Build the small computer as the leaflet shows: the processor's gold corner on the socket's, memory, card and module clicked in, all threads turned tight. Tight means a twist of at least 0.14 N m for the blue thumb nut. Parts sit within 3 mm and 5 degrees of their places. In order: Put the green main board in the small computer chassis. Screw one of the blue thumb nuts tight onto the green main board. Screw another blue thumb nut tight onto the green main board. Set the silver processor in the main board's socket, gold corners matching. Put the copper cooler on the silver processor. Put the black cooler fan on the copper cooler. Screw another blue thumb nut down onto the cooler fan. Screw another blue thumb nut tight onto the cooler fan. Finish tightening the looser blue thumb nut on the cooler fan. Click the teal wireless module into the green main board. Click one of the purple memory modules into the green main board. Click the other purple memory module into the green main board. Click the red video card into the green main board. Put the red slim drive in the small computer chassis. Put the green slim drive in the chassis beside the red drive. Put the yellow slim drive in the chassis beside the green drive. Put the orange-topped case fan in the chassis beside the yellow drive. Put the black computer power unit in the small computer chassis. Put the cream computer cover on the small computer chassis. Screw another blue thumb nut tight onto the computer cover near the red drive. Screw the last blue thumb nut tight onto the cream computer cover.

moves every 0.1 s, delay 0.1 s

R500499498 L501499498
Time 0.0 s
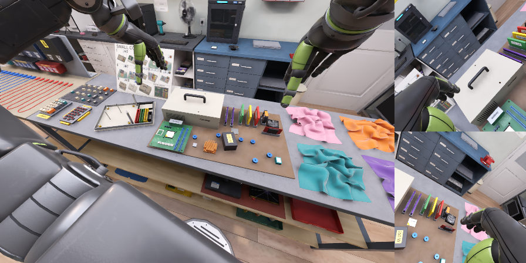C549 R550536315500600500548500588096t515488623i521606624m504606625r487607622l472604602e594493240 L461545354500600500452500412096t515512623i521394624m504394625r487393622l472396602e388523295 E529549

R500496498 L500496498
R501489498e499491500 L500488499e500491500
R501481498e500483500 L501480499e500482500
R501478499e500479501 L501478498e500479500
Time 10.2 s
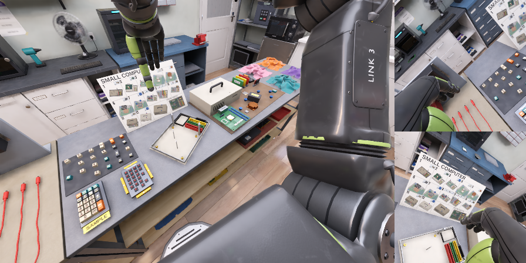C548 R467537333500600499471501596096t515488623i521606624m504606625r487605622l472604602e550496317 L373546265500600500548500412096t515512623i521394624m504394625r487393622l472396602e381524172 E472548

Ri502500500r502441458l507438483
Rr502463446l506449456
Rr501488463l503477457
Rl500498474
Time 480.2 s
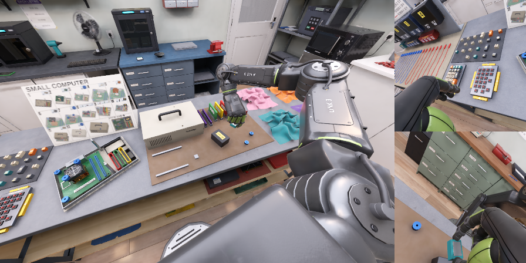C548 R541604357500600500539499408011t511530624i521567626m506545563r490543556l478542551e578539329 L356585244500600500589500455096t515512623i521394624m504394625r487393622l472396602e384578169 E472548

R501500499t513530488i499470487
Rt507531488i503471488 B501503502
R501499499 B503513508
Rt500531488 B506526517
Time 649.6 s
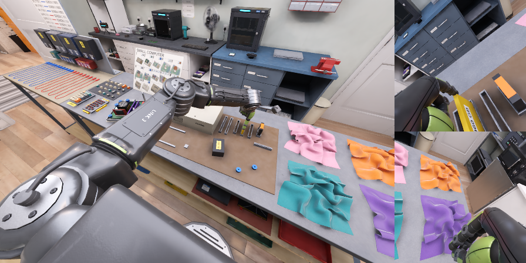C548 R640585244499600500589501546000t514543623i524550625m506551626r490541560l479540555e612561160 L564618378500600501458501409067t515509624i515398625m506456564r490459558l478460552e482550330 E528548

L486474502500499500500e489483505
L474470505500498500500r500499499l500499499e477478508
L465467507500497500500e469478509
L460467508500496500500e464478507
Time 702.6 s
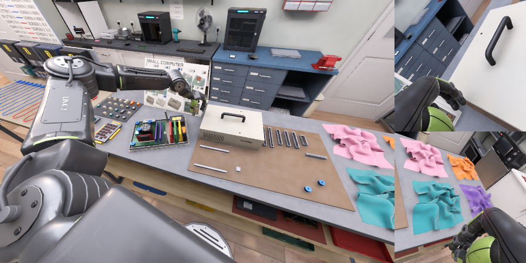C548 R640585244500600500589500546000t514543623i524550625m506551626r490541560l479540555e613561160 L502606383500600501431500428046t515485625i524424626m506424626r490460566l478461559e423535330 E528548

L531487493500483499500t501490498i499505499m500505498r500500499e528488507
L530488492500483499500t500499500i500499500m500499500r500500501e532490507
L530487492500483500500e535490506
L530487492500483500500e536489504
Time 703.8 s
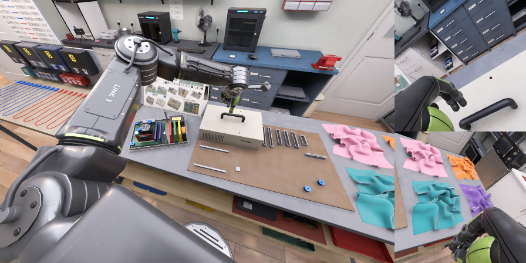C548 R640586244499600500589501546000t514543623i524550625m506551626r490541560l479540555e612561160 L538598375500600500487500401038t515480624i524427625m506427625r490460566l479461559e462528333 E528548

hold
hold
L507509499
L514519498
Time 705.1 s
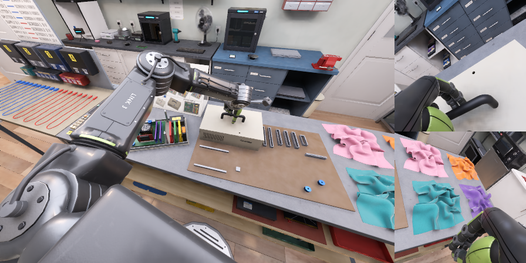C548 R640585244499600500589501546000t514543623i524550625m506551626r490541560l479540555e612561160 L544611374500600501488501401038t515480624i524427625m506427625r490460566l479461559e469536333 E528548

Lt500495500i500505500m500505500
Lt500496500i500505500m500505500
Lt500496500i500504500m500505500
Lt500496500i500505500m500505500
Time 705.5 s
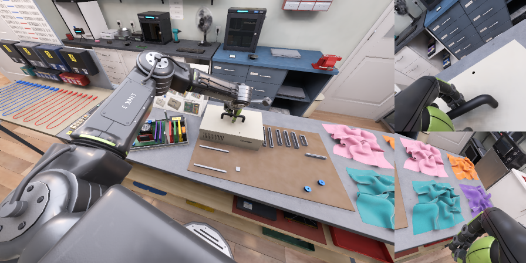C548 R640585244499600500589501546000t514543623i524550625m506551626r490541560l479540555e612561160 L544611374500600501488501401025t515473624i524434625m506434625r490460566l479461559e469536333 E528548

Lt500496500i500505500m500505500
Lt500496500i500505500m500505500
Lt500496500i500505500m500505500
Lt500495500i500505500m500505500
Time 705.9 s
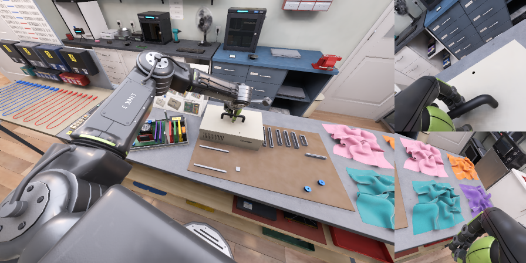C548 R640585244499600500589501546000t514543623i524550625m506551626r490541560l479540555e612561160 L544611374500600501488501401014t515469624i524439625m506440625r490460566l479461559e469536333 E528548

Lt499495500i500505500m500505500
Lt499495500i500505500m500505500
Lt500495500i500501500m500505500
Lt500495500m500504500
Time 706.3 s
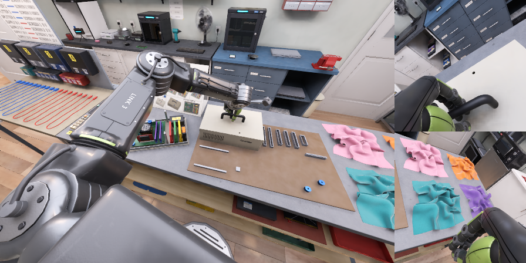C548 R640585244499600500589501546000t514543623i524550625m506551626r490541560l479540555e612561160 L544611375500600501488501401003t515463625i524443626m506446625r490460566l479461559e469536333 E528548

Lt500495500
Lt500496499i499505499m500501499r500500499
Lt501488495i498509497m499506496r500500497l500500498
Lt503479489i497514494m499511493
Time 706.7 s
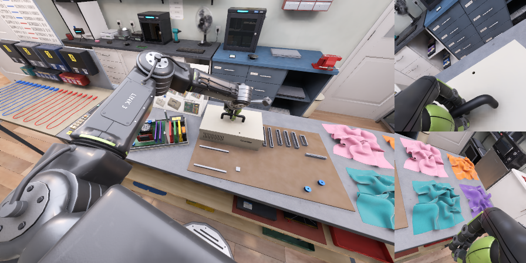C548 R640585244499600500589501546000t514543623i524550625m506551626r490541560l479540555e612561160 L544611374500600501488501401000t515458624i524444626m507448625r490460566l479461559e469536333 E528548

Lt503478488i497514494m499512493r500500497l500500497
L498497498t503477487i497515494m498513493r500500497
L499487498m497512493r500500497l501499498e500491498
L499477499r500500497l501499498
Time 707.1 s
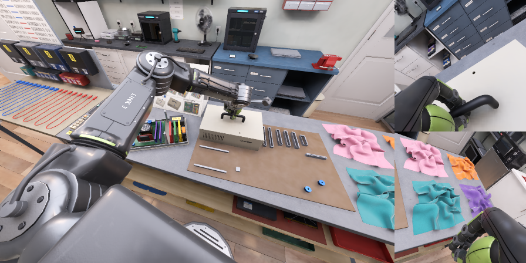C548 R640585244499600500589501546000t514543623i524550625m506551626r490541560l479540555e612561160 L543611374500600500488500401000t517454622i525447625m507451624r490460562l479460556e469535333 E528548

L500471500t502476488m499510495r500500497l500499498
L498473500t503477488i495513494m501509495l500500498
L498482500r500499497l500500498
L499491500l500499498
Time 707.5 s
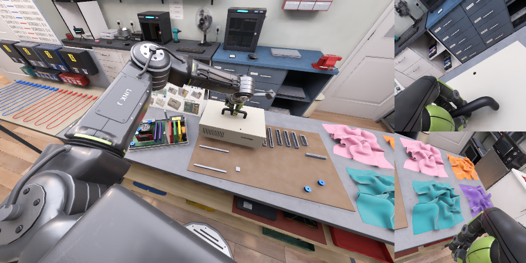C548 R640585244499600500589501546000t514543623i524550625m506551626r490541560l479540555e612561160 L544601374500600501488501401000t516454622i525448625m503453623r490460559l479459553e467530332 E528548

hold
Li496515494r499499499l500499499
L498494499
L498479499
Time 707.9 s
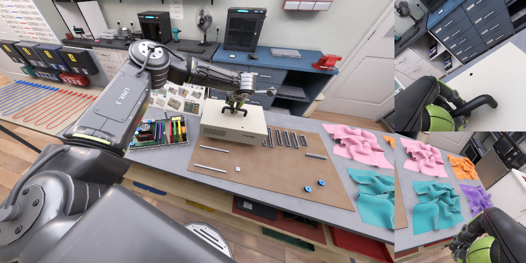C548 R640585244499600500589501546000t514543623i524550625m506551626r490541560l479540555e612561160 L544601374500600501488501401000t516454622i526448625m503454622r490459557l478458552e467530332 E528548

L497462499t503476487i493515493r500498499
L492452499e492477495
L483453499500499500500e485476495
L467466498500497500500e472482497
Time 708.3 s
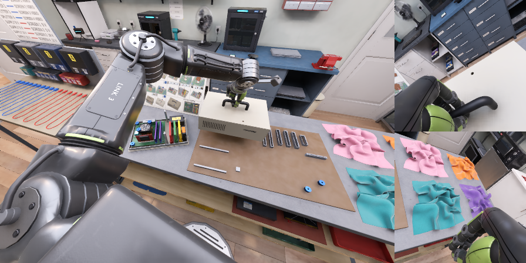C548 R640585244499600500589501546000t514543623i524550625m506551626r490541560l479540555e612561160 L542585374500600501488501401000t513454622i518446625m503454622r490457556l478458551e462521330 E528548

L453483498500495499500e459489499
L445493498499494499500e454495499
L444495498499495499500e453498497
L445497498500495500500e455500494
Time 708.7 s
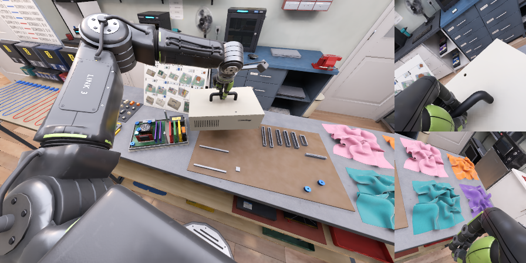C548 R640585244499600500589501546000t514543623i524550625m506551626r490541560l479540555e612561160 L521579373502600500495500400000t514454622i517446625m503454622r490457556l478458551e442519330 E528548

L446497498500495500500e455503492
L447497497499495500500t504477488i503517492e455505489
L446497497499494500500e455507486
L446496497500494500500e455511484
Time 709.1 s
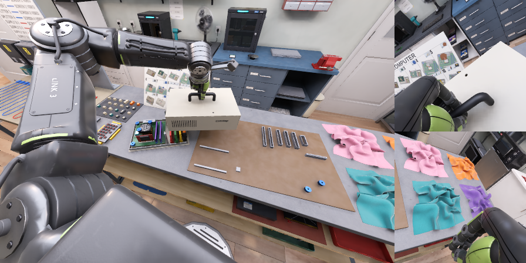C548 R640585244499600500589501546000t514543623i524550625m506551626r490541560l479540555e613561160 L498579372502600500503500400000t516453622i524447625m503455622r490457556l478458551e421521324 E528548

L445495498500495500500e456514482
L446495498500495500500e458516479
L447496498499494499500m502510494e460519477
L447496497499494499500e462526476
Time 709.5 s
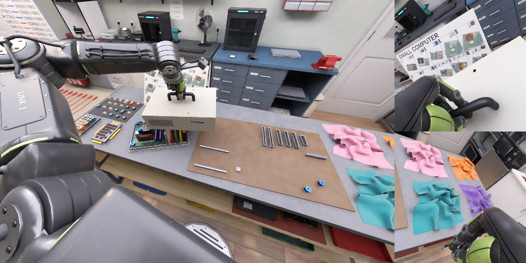C548 R640585244499600500589501546000t514543623i524550625m506551626r490541560l479540555e613561160 L474579372503600500512500401000t515453621i527451623m503454622r490457556l478458551e402529315 E528548

L447495497500495500500t502477488i493514494m501508496e465530475
L448496498500495500500i492514493m500505497
L452498498500495500500t501478488m499504498
L470506498t502479489m499503499
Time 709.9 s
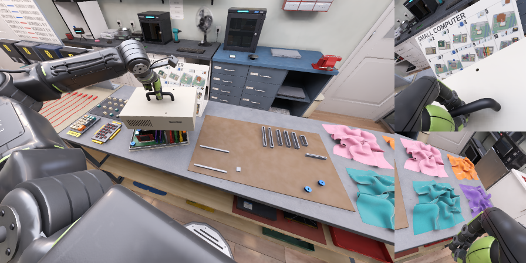C548 R640585244500600500589501546000t514543623i524550625m506551626r490541560l479540555e613561160 L451579371505600500520499402000t516452621i524447625m506453623r490457556l478458551e388542303 E528548

L489513498m500506498
L499509498i493517492m500506497
hold
L502496499
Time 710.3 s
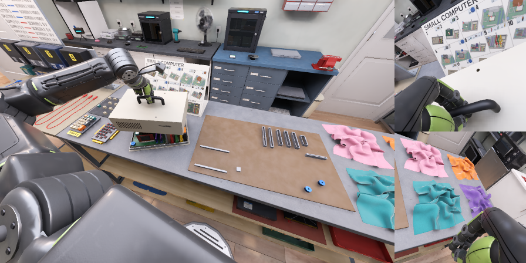C548 R640585244500600500589501546000t514543623i524550625m506551626r490541560l479540555e613561160 L445584371504600499521499402000t516452621i525450624m506453623r490457556l478458551e387545301 E528548

L501496499500499500500
hold
Lt503479489i494517491m500505498
hold
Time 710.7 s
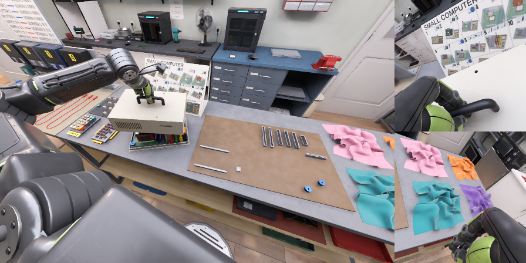C548 R640585244500600500589501546000t514543623i524550625m506551626r490541560l479540555e613561160 L445584371504600499522498403000t516452621i525449625m506453623r490457556l478458551e387545302 E528548

hold
Lm499505498
L501496498m499504498
Lm499505497
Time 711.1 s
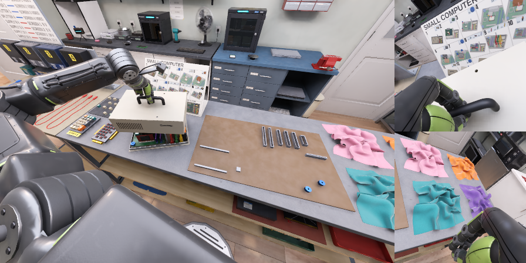C548 R640585244500600500589501546000t514543623i524550625m506551626r490541560l479540555e613561160 L445584371504600499522498403000t516452621i524448625m506453623r490457556l478458551e387545302 E528548

Lm500506497
Lm500506496
Lm500506497
L499497499501499500500i495518491m499505498
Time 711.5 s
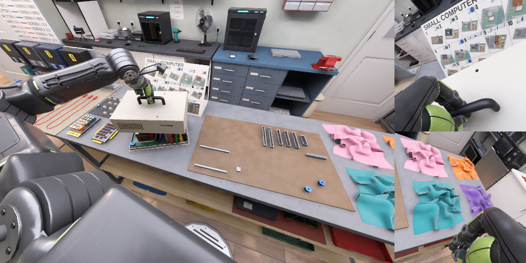C548 R640585244500600500589501546000t514543623i524550625m506551626r490541560l479540555e613561160 L446583371504600499522498403000t517452621i524448625m506453623r490457556l478458551e387544302 E528548

L499497499500497500500m499504498
L500497498499496499500
L500497498500497499500i496518492m500506497
L500498498500497499500
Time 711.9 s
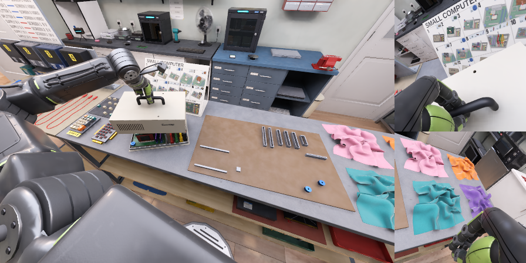C548 R640585244500600500589501546000t514543623i524550625m506551626r490541560l479540555e613561160 L445584371505600499526497404000t516452621i523447625m506453623r490457556l478458551e387544302 E528548

L500498498500497500500i496519491m500505497
L500497498500497500500t501478489i494520490m499503499
L500497498500497499500
L500498498499497499500t502478489i496519491
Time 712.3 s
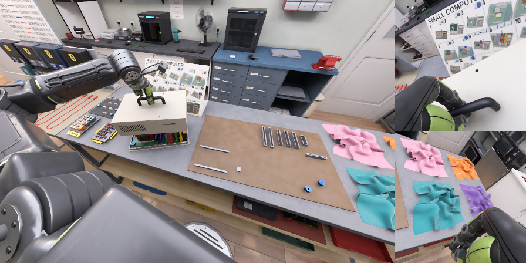C548 R640585244500600500589501546000t514543623i524550625m506551626r490541560l479540555e613561160 L445584371506600499531497405000t517452621i523447625m506453623r490457556l478458551e388544303 E528548

L500498498499497500500m499505497
L500497499500497500500
L500497499500497499500i496520490
Lm500506496
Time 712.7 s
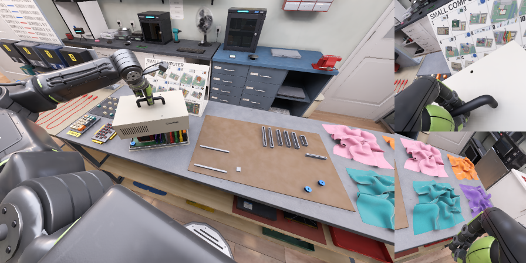C548 R640585244500600500589501546000t514543623i524550625m506551626r490541560l479540555e613561160 L445585370507600498535495407000t516452622i523447625m505454623r490457556l478458551e388543303 E528548

hold
Li495520490m500506497
Lt502478488m499504498
Lm499503499
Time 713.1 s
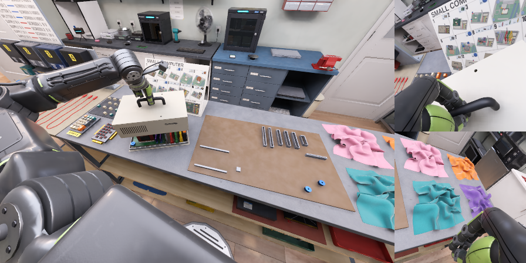C548 R640585244500600500589501546000t514543623i524550625m506551626r490541560l479540555e613561160 L445585370507600497536495407000t517452622i524447625m507453623r490457556l478458551e388543304 E528548

L500501498
L499509498m499505498
L499515498
L499516498i496520490m500506497
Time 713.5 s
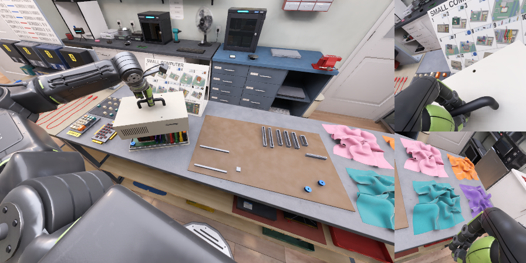C548 R640585244500600500589501546000t514543623i524550625m506551626r490541560l479540555e613561160 L445589370507600497536495407000t516452622i523447625m506453624r490457556l478458551e388544303 E528548

L500516498m500507496
L500517498m500506496
L499517498501499500500m499503498
Ri499498499 L499516498m499502499
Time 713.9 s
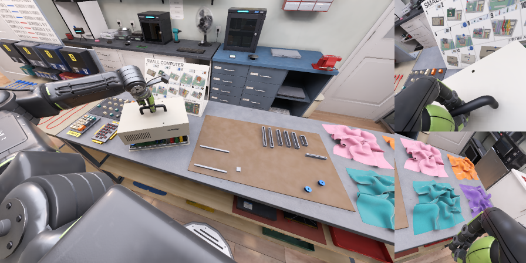C548 R640585244500600500589501546000t514543623i524550625m506551626r490541560l479540555e613561160 L445598370507600497536495407000t518452622i523446626m507454623r490457556l478458551e388546303 E528548

L500515498
L500513498m499503499
L500508498m499504498
hold
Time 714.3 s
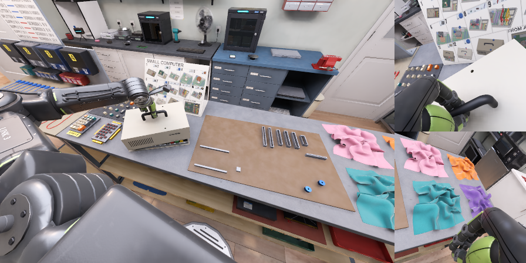C548 R640585244500600500589501546000t514543623i524550625m506551626r490541560l479540555e613561160 L445606370507600498537495407000t516452622i522446626m506453623r490457556l478458551e388547303 E528548

L500497499i497520490m500506497
hold
Ri500499500 Lm500505497
L500496498500501500500i496521490m499503499
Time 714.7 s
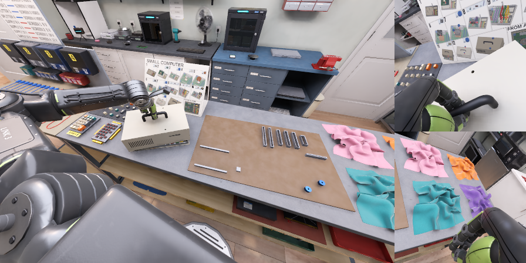C548 R640585244500600500589501546000t514543623i524550625m506551626r490541560l479540555e613561160 L445606370507600498537495407000t517452622i523446626m507453624r490457556l478458551e388547303 E528548

L501497499500503500500
L501497500500503500500
L500497499500503500500i495521489m499505497
L500497499501503500500
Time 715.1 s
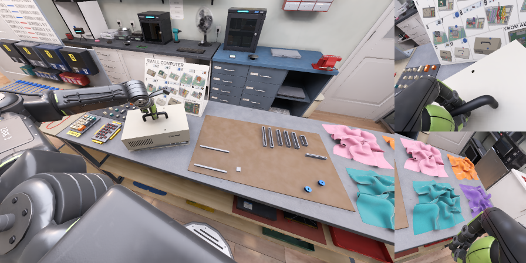C548 R640585244500600500589501546000t515543623i524550626m506551626r490541560l479540555e613561160 L445606370507600497533495406000t516452622i524447625m506453624r490457556l478458551e388547303 E528548

L501497499501503500500m500506497
Ri499498499 Li495520490
hold
Lm499503498
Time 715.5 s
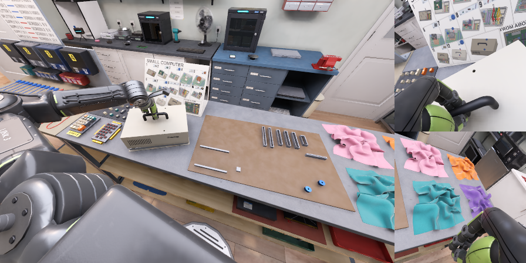C548 R640585244500600500589501546000t515543623i524550625m506551626r490541560l479540555e613561160 L445607370507600497530495405000t518452622i524447625m507453624r490457556l478458551e387547302 E528548

Li494522489m499502499
Lm499503499
Lm499504498
L499497499i495521489
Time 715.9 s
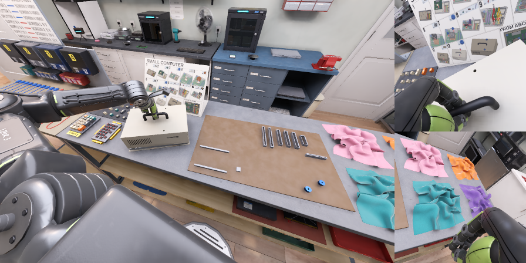C548 R640585244500600500589501546000t515543623i524550625m506551626r490541560l479540555e613561160 L445607370507600497530495405000t517452622i524447625m506453624r490457556l478458551e387547302 E528548

L498497498500498500500m499505497
L497498497
Rm501498499 L499500498i496521490
L500501499m500506497
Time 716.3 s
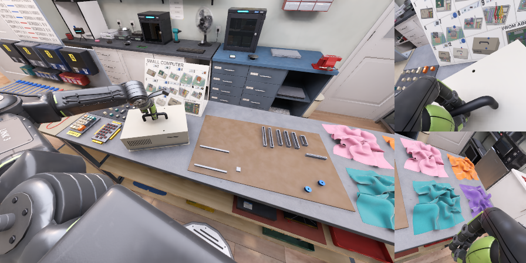C548 R640585244500600500589501546000t515543623i524550625m506551626r490541560l479540555e613561160 L444607370507600497532495405000t516452621i523447625m506453623r490457556l478458551e387547302 E528548

L500501499
L500501498i496521490m499504498
Lm499502499
Ri500499500 Li496522489
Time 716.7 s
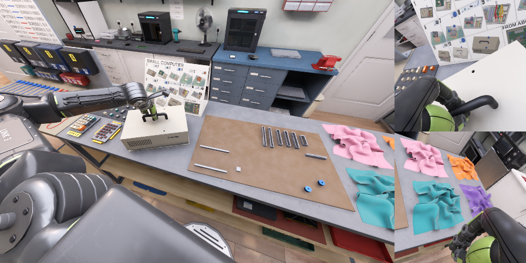C548 R640585244500600500589500546000t515543623i524550625m507551626r490541560l479540555e613561160 L445608370507600498532496405000t517452621i524447626m506454623r490457556l478458551e387547303 E528548

Rt501502499 Lm499505498
hold
Ri499498499 L500498499i496521490
Rm499498499 L501493500500501500500m500506496
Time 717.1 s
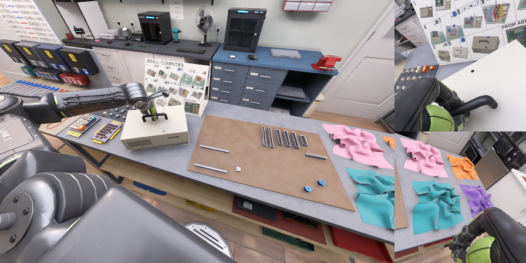C548 R640585244500600500589500546000t515542623i524550626m507551626r490541560l479540555e613561160 L445608370507600498532495405000t516451621i522447626m505454623r490457556l478458551e387547303 E528548

L502491500500502500500m500507496
Li495521489m500506497
Lm500505497
Lm500506496
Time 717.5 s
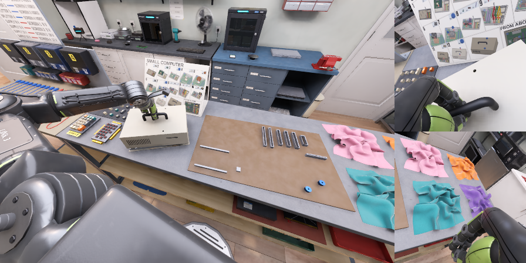C548 R640585244500600500589501546000t515542623i524550625m506551626r490541560l479540555e613561160 L445607370507600497530495405000t516452621i523448625m505454623r490457556l478458551e387547302 E528548

Lm500505497
L500496499501499500500m500504498
L500496499501497500500
L500496499500497500500m499503499
